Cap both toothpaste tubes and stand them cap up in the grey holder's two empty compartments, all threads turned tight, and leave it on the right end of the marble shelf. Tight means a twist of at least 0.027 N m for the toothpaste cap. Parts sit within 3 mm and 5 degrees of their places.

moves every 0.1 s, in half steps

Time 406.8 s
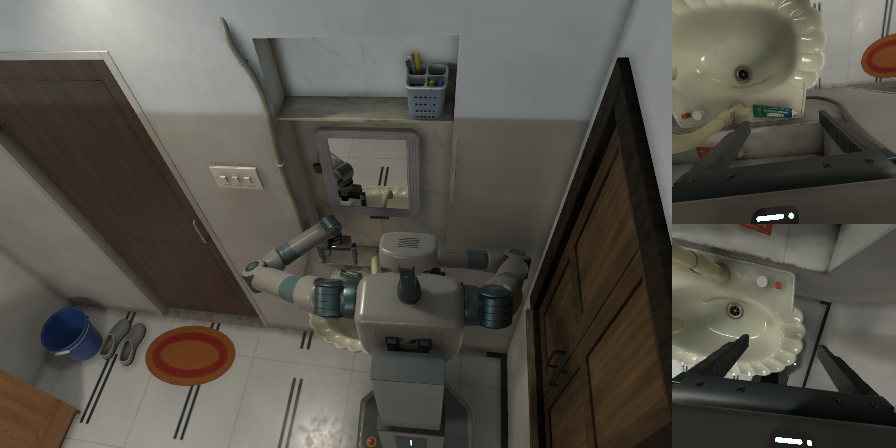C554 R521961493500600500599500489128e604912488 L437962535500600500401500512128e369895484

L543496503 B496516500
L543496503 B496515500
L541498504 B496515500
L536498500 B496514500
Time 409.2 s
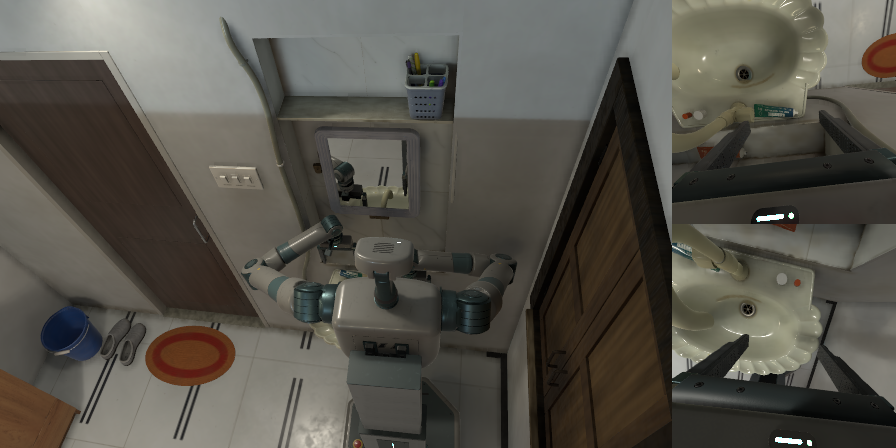C554 R509961491500600500599500489128e591911484 L438962535500600500401500512128e366901490

R517498507 L515498504 B496508497
R521500507 L517498503 B495509497
R521500507500498500500 L519498503500498500500 B495510497
R524498508 L521498505 B494512496
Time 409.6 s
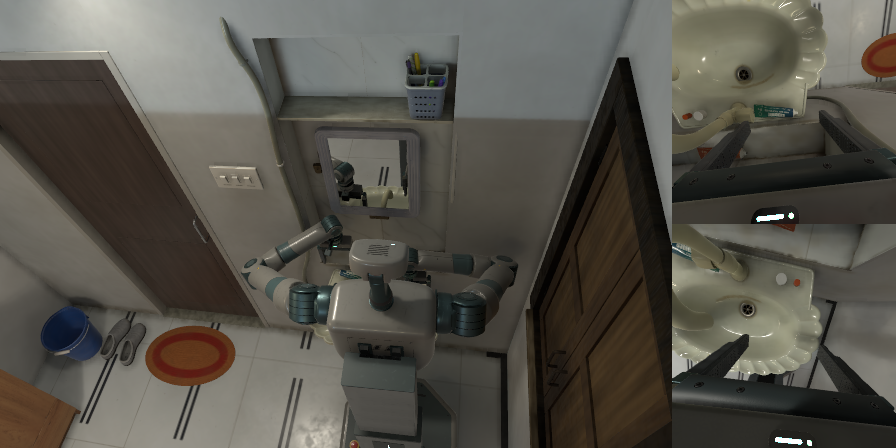C554 R509961491500600500599500488128e591910481 L438962535500600499401500512128e365902492

R524498508 L521498505 B494512496
R526498510500498500500 L523498506500498500500 B494513495
R528498509 L525498506 B494513495
R529498513500498500500 L527498505500498500500 B493514495
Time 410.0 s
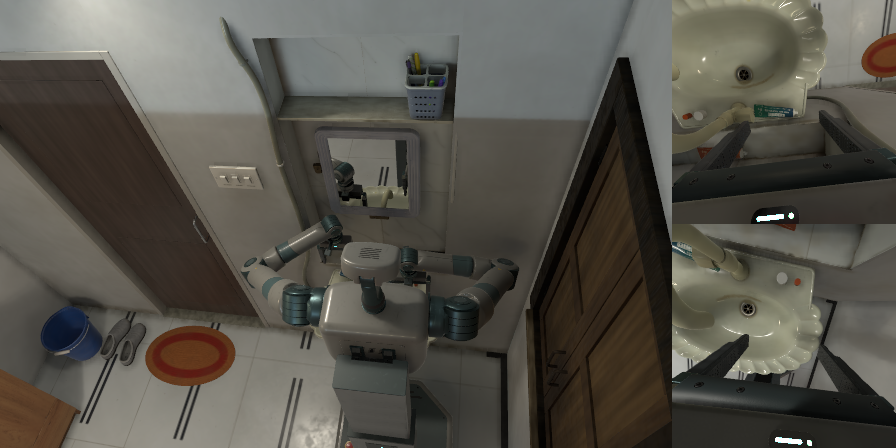C554 R508961491500600499599500488128e591908477 L438962535500600499401500512128e364904493

R529500513500498500500 L525498505502498500500 B493514495
R531498512 L527496505502498500500 B493515495
R531498512502496500500 L526496507502496500500 B493516495
R533498514 L528498509 B492516495
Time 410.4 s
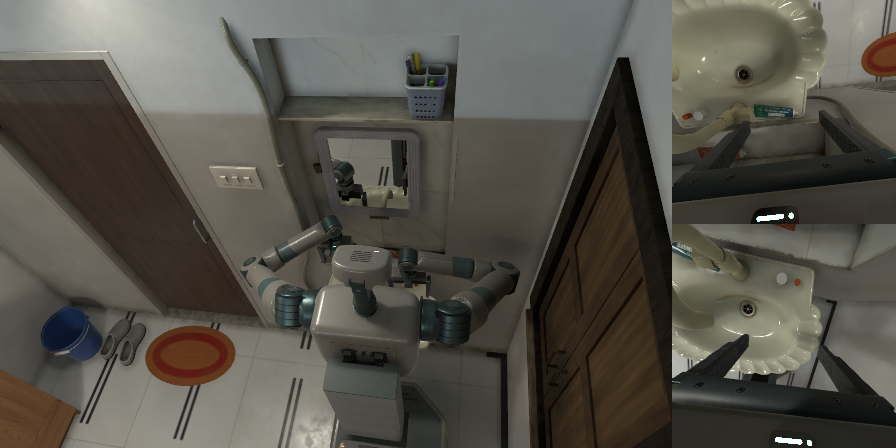C554 R508961491500600500599500488128e590905472 L438962535500600500401500512128e363905495

R531498514 L528498507 B492516494
R533498512500498500500 L530498506500498500500 B492516494
R535498513 L530498506 B492517494
R534500513500496500500 L530498508500496500500 B492517495
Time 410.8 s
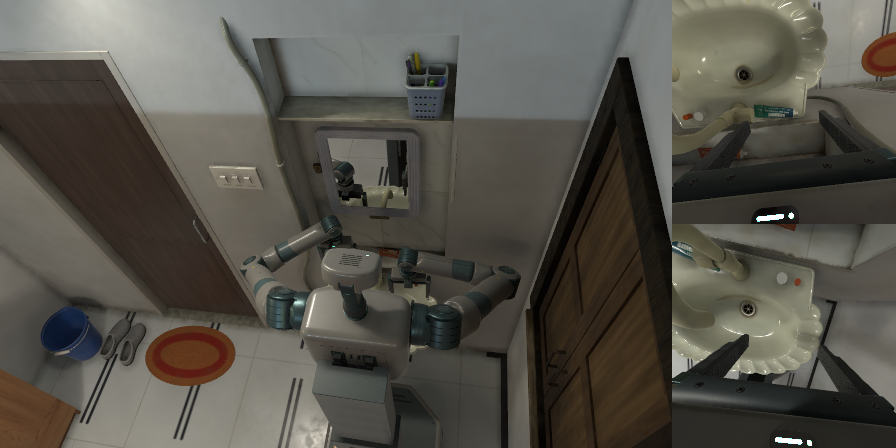C554 R508961491500600500599500488128e589903466 L438962535500600500401500513128e362906497

R532500514 L528498508 B492517494
R532498513 L528498508 B493516494
R534498513500498500500 L530498506500498500500 B493516494
R534498515500498500500 L528498506 B492516495
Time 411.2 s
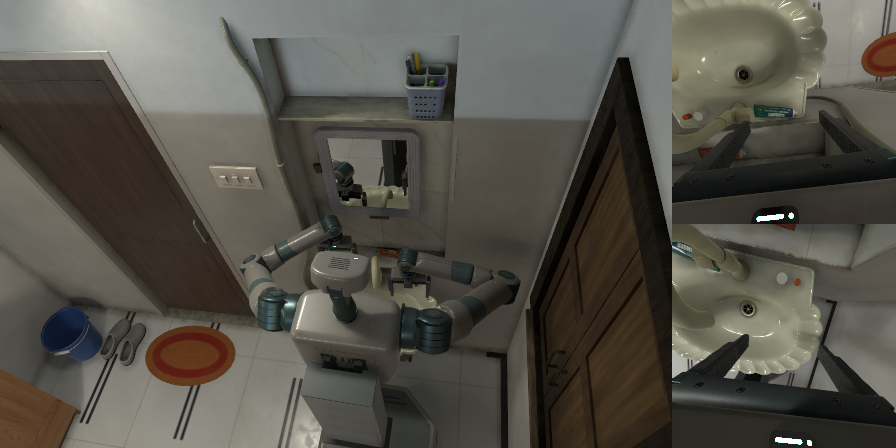C554 R508961491500600500599500488128e587900460 L438962535500600500401500513128e362907499

R532500513 L529498508500498500500 B492516495
R529498511500498500500 L526498506500498500500 B493515495
R530498511 L526498506502496500500 B493515495
R528498514500496500500 L527500508 B493514495
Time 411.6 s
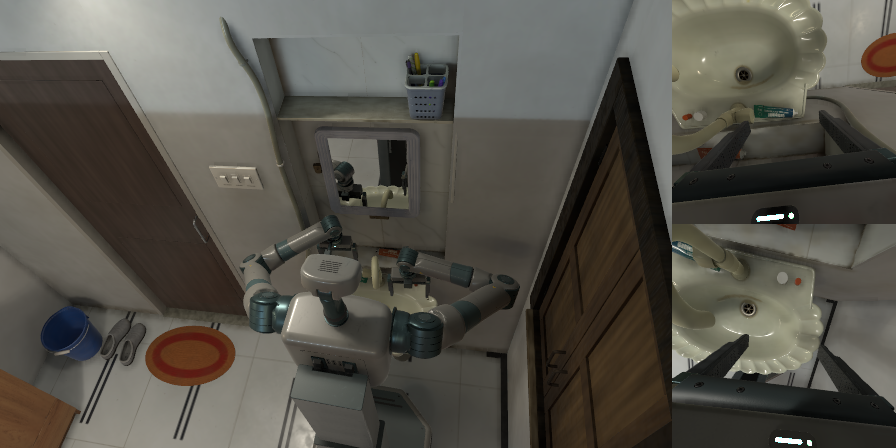C554 R508961491500600499599500488128e585898455 L438962535500600500401500512128e361907500

R530498513 L524498506 B493514495
R527498510 L524498504500498500500 B494513495
R525498510 L524498504 B494513496
R523498508500498500500 L522498505 B494512496
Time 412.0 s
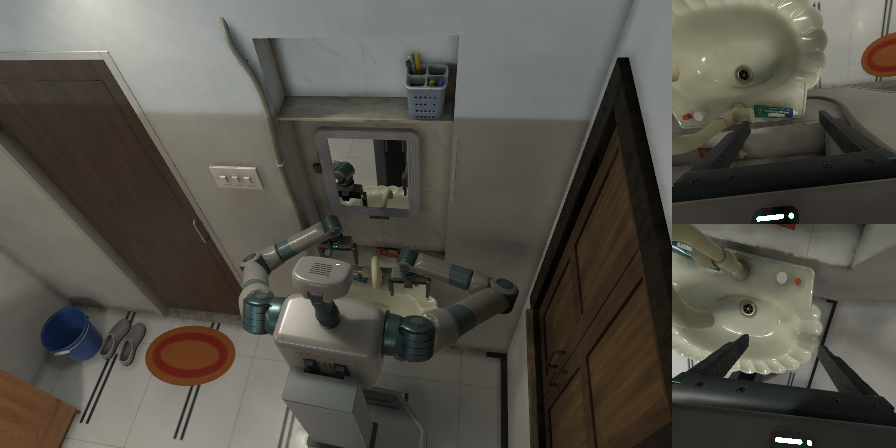C554 R508961491500600499599500488128e582896450 L438962535500600500401500513128e361908501

R521498509 L520498505500498500500 B494511496
R520498507 L518498504 B495510496
R519498507502498499500 L515498502 B496509497
R519500507 L514498505 B496508497
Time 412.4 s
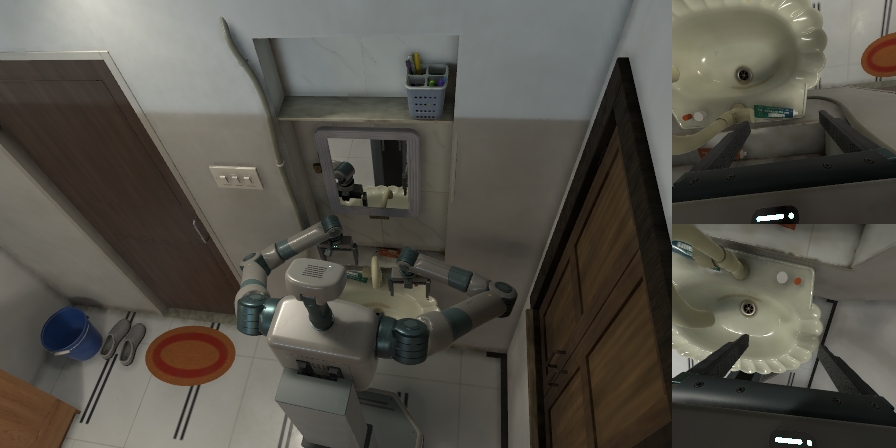C554 R508961491500600500599500488128e580894446 L438962535500600500401500513128e361908502

R516500506 L513498503500498500500 B496507497
R514498504 L513498503 B497507498
R511498501 L510498499 B498506498
R507498502 L506498500 B498505499
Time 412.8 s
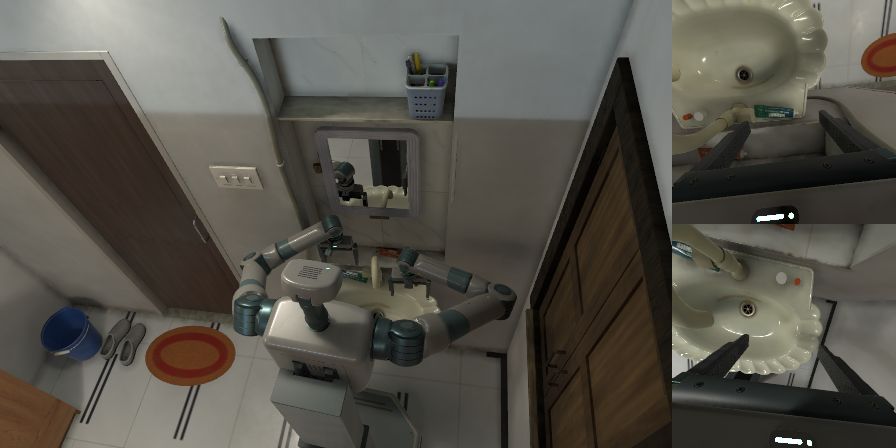C554 R509961491500600500599500487128e579893444 L438962535500600499401500513128e361908502

R505500503500498500500 L504498501
R504498501 B499502499
hold
hold
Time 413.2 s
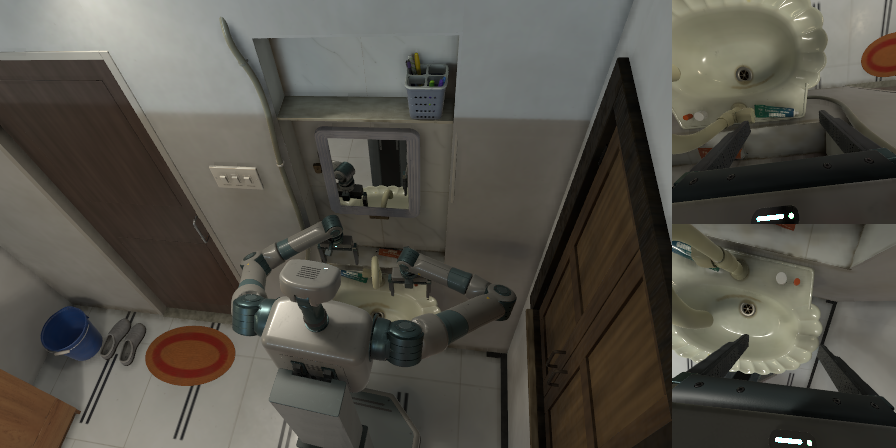C554 R509961491500600500599500488128e579893443 L438962535500600499401500513128e361908503

L499498498
hold
hold
R499502504500498500460 L499502496501510502460
R499504511500494500460 L498506494501522502460
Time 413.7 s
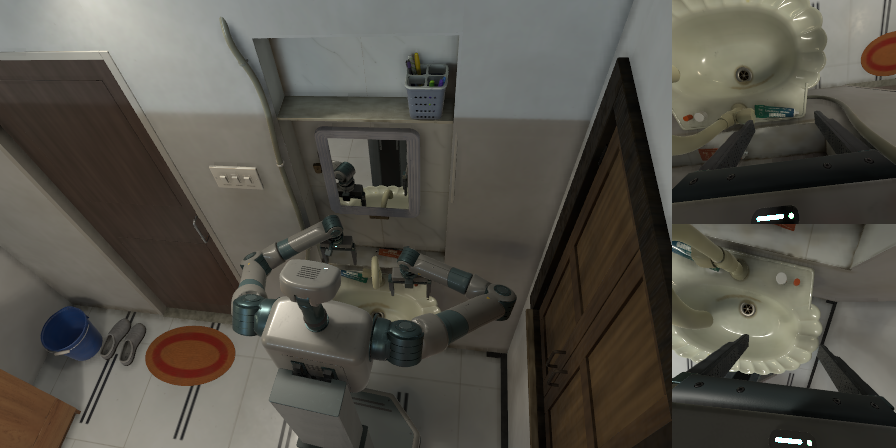C554 R509961491500600500599500488114e579893443 L438962535499600500401499515096e361908503

R497508518500490500460 L500512492501534504460
R496510522500488500460 L497514490501542504460
R495514526500486500460 L499516490501546504500
R497516532500486500464 L497514490503546503500
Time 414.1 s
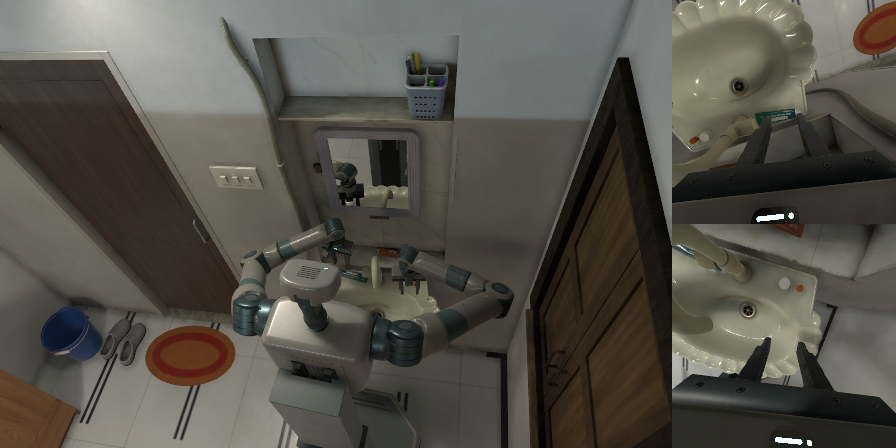C554 R508964495500600500600500496041e577893445 L438965533497600500408497538048e361907503

R495516535502484499500 L499514490503546503500
R496516537502482499500 L499514490503546503500
R496518537502482499500 L499516490501546504500
R498518536500482500500 L499516490501546504500
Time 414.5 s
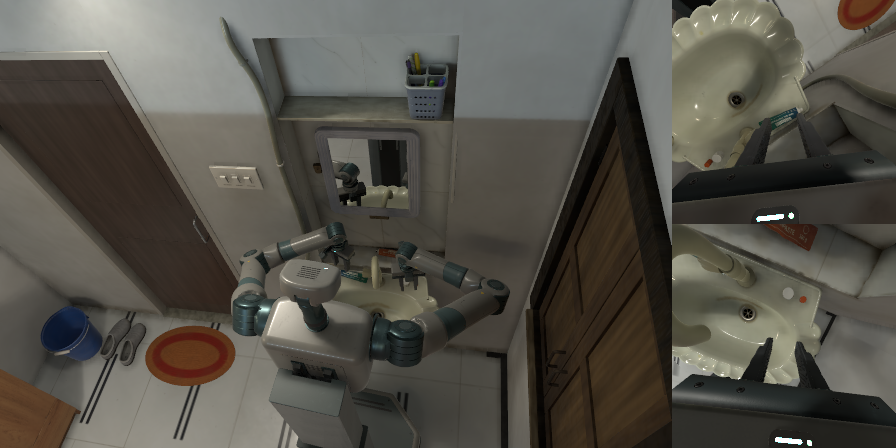C554 R508967502500600500600500505042e574893448 L438967532496600503421495561048e360906504

R495520535500484500500 L499516490501546504500
R495520535500484500500 L499514490501546504500
R495520535502482499500 L499514490501546504500
R498520536502482499500 L500514492502546506500
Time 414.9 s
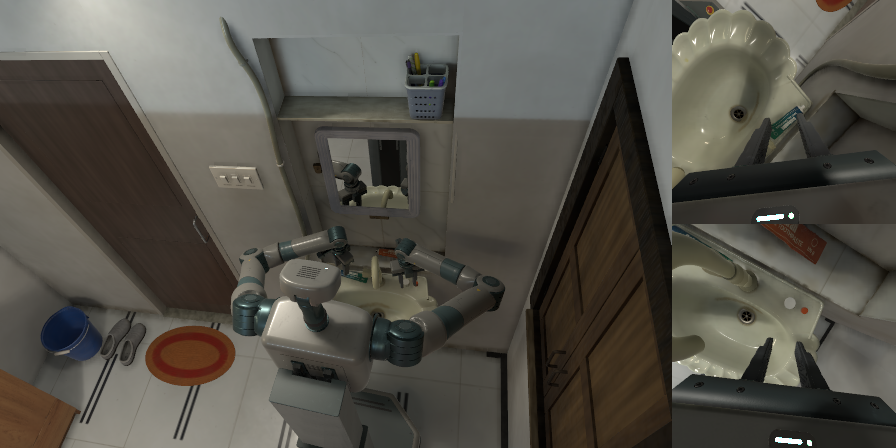C554 R507970508500600500599500515042e571893452 L438970531494600505441493580048e360905505

R496520537502482499500 L502516491502546506500
R498520536500484500500 L502516491501546504500
R496522537500484500500 L502516491501546504500
R496522537500482500500 L500518494503544503500
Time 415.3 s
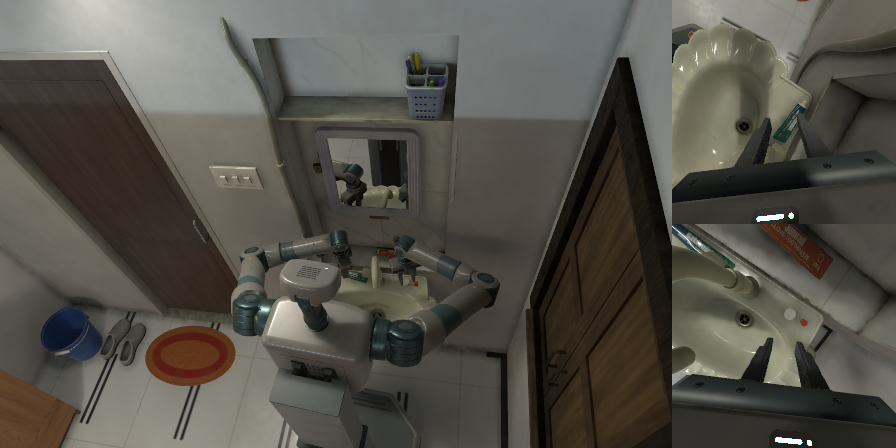C554 R507974514500600499597500525042e568894455 L439973530493599507464490593048e360904506

R495522535502482499500 L501522498503544503500
R495522535502482499500 L502526501501546504500
R497522534502484499500 L507532509501546504500
R499522532502484499500 L509540516501546504500
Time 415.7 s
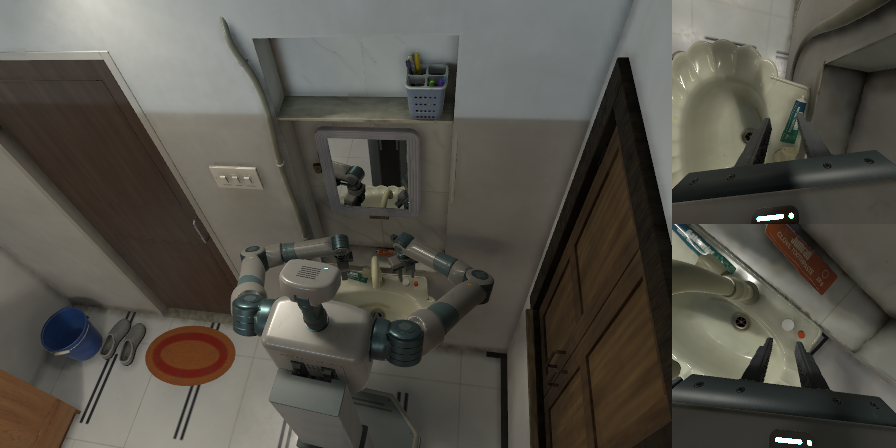C554 R507978520500600500594500535042e564894459 L439978531493599510490489599048e361903506

R498520530500486500500 L512550526503546503500e521496509
R497518526500488500500 L514558534503544503500
R498514521500490500500 L512556536503540503500
R496510516502492499500 L511550532501534504500
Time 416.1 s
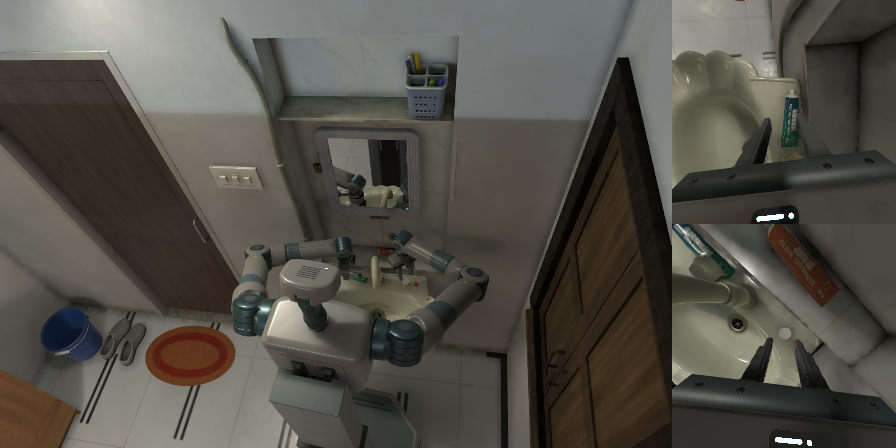C554 R506982525500600499591500541042e560895462 L442988536494599513515488598048e364903507

R498506509 L508530521501522502500
hold
hold
L499498498
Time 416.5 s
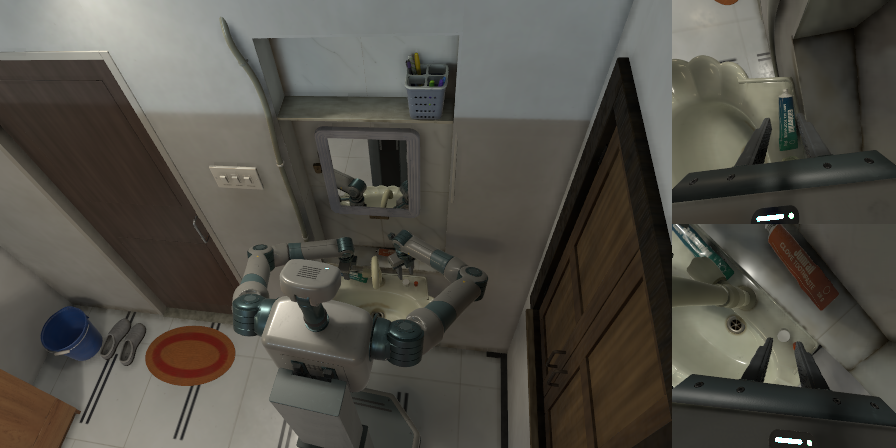C554 R506983526500600500590500543042e560895462 L442991538494599513523488597048e367903507

L499498498502500499500
hold
hold
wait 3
R499496496 L499496496
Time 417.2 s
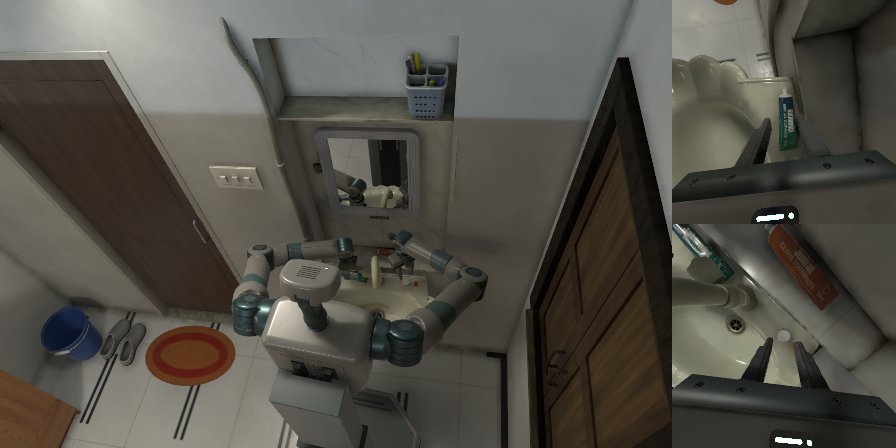C554 R506983526500600500590500543042e560895462 L443991538494599514523488597048e367903507

hold
hold
hold
R499520498 L498516501
R499542498 L499534504
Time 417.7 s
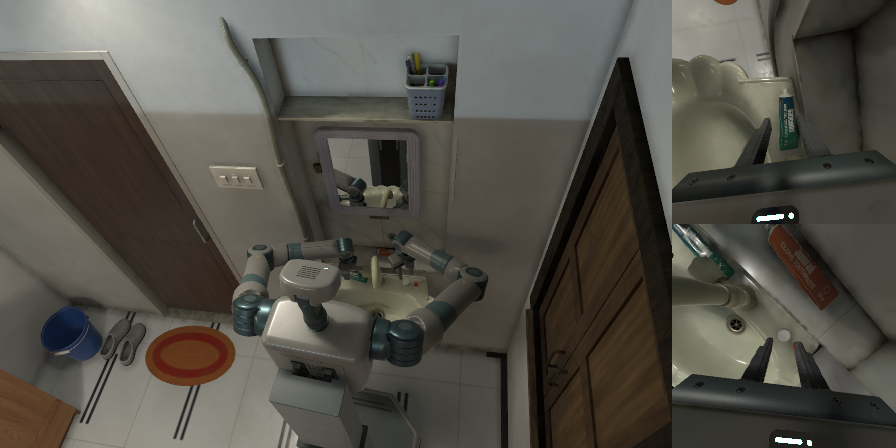C554 R506983526500600500590500543042e560895462 L442991538494599514522488597048e367903507

R499566496 L499548504
R499572498 L502548506
R499566498 L501542502
R499554498 L500534500
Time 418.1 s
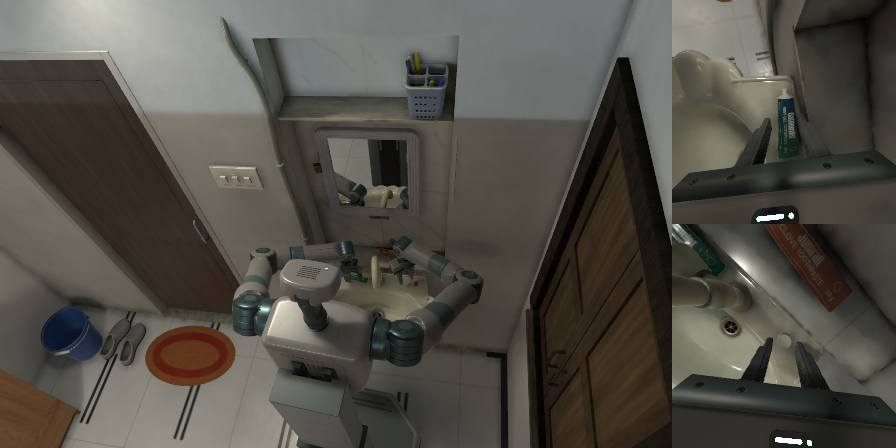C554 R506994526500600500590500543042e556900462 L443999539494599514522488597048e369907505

R499540498 L499522498494500502500
R498530499 L501510496486500502500
R499518498 L500502494482498503500
L502502493480498504500
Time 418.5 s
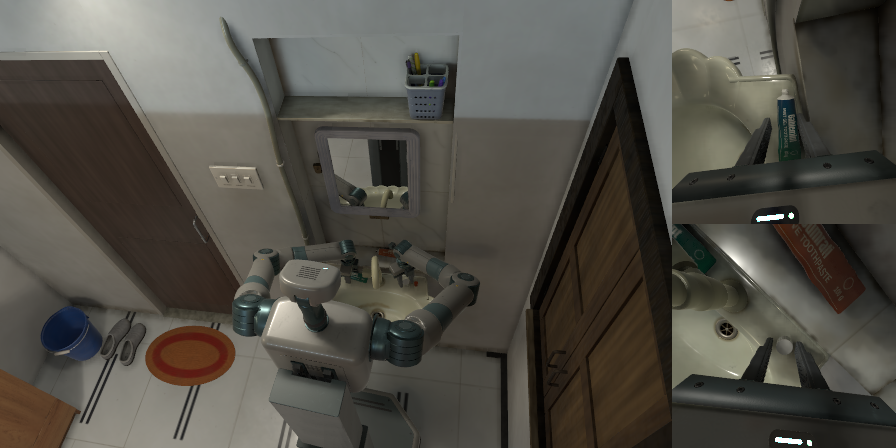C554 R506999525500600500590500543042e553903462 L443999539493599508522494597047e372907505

hold
hold
hold
hold
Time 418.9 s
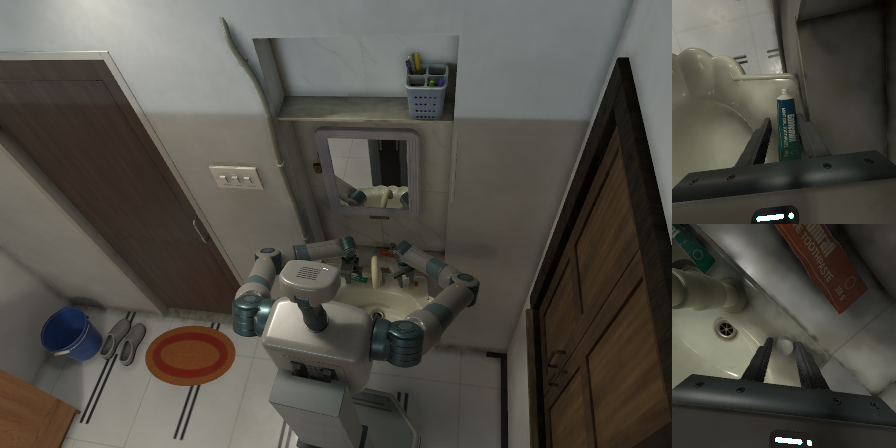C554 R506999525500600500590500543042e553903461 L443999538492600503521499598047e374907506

R500498500500500500496 L499502498498502501496
hold
R499498498500500500496 L501502498498502501496
L501500498498500501496
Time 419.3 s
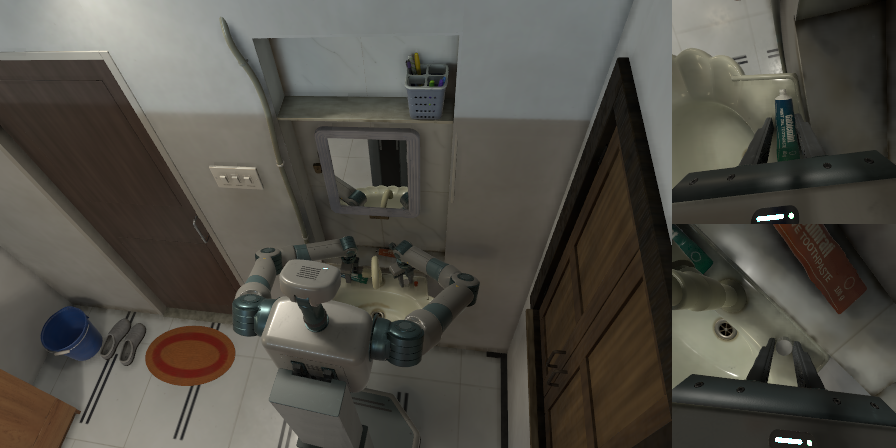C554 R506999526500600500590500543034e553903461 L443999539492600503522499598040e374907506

R499498496500500500496 L501498496498500501496
L499496496500500500496
R499498498500500500496 L499496498500500500496
hold
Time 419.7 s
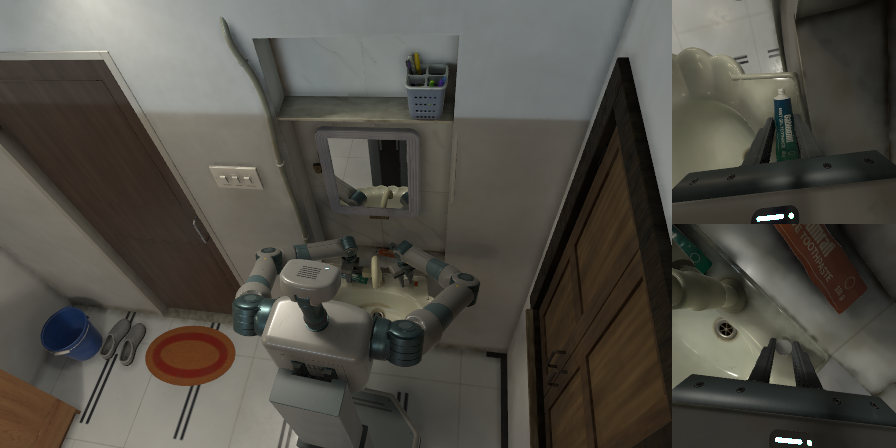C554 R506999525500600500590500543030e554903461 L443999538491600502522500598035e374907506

L499498498500500500496
L499498498500500500506
hold
L498498499500500500506
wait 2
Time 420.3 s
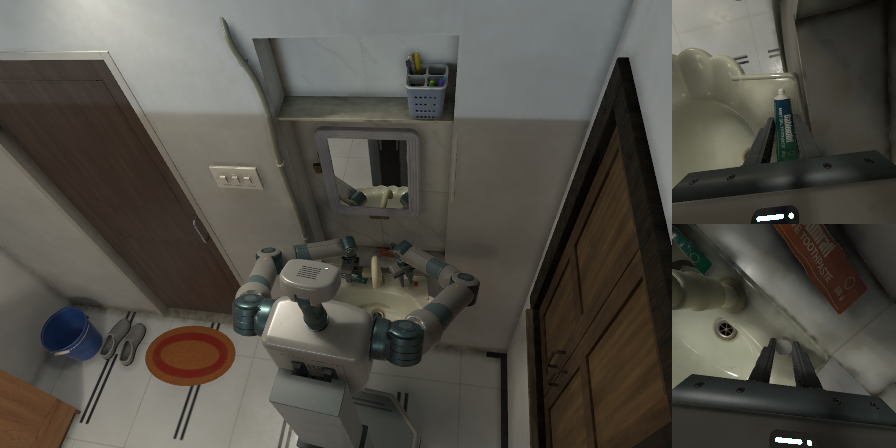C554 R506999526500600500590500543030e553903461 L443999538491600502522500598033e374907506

R499490498 L478484496
R499480498 L458466491502500499506
R499468498 L446436480506506500500
R497460497 L451414466512512499500e418462511
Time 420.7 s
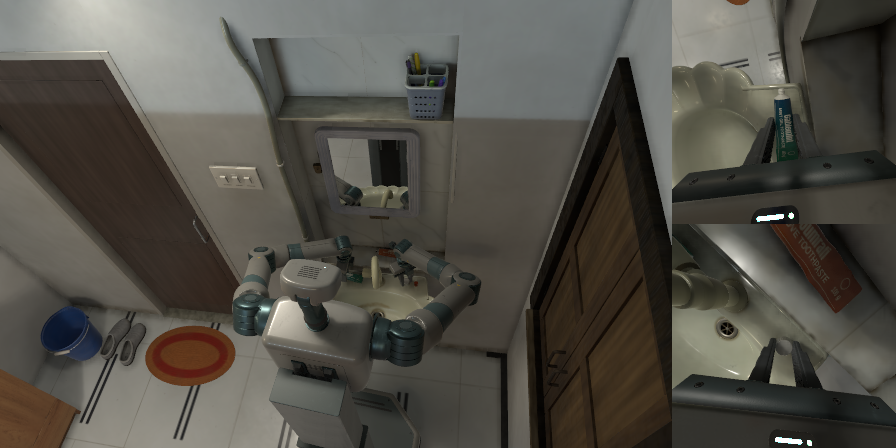C554 R506998525500600500590500543030e555902462 L437996537492600504523498597033e367905506

R499452496500498500500e511486501 L464404454518522499500
R502448493 L476412445525528499500
R505448488500496500500 L488434443529532498500
R510448483500494500500 L497458445531534499500
